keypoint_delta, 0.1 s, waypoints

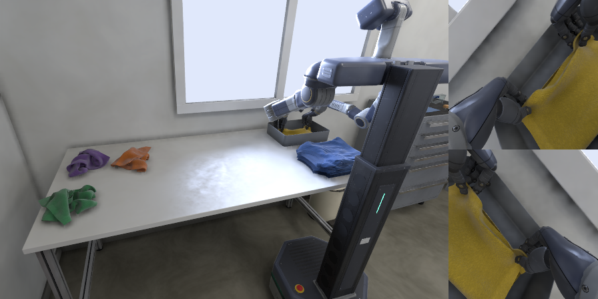R 611 645 1645, 3 100 -4, -62 5 78, 0, tips 19 37 125, 22 54 127, 4 50 127, -12 47 122, -27 49 109. L 419 642 1578, 0 100 -5, 1 -5 -100, 2, tips 18 -36 125, 23 -54 127, 9 -53 126, -13 -47 122, -28 -49 110. Base. Camera 1491, 2 46 89, 100 -4 0

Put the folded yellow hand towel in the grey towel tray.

R497513507497500505503500498t503543475i496472486m501485491r500500499l499500500 L496513507500500506500500497t504456474i496527486m496514492r500499500l500500500 B500500500
